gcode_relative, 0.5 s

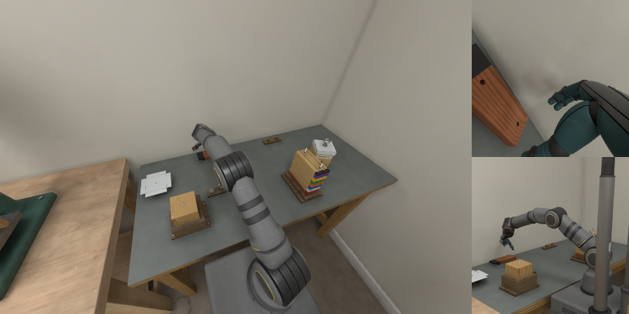R 687 3 88, 4 -45 -89, 99 -9 9, 72, tips 12 -3 104, 18 81 105, 4 82 105. Base. Camera 18 131 631, 68 -24 -69, -34 -94 0

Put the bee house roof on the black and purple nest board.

G91 G1 X9.6 Y-0.4 Z-22.1 A-3.5 B3.9 C5.3 S72.1
